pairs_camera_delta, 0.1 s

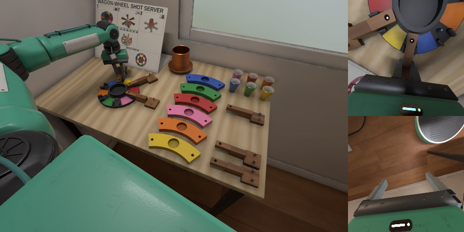R 549 283 217, 0 64 77, -85 -40 33, 110. L -272 -215 817, 1 63 78, -99 10 -7, 19. Base. Head 32 50. Camera 1317, 0 -64 -77

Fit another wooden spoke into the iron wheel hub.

R: position x=+0 y=+0 z=+0 rotation rx=+0.1 ry=+0.0 rz=+0.0 | L: position x=+0 y=+4 z=+5 grip=-19 | base forward=+0 left=+0 turn_left=+0.0
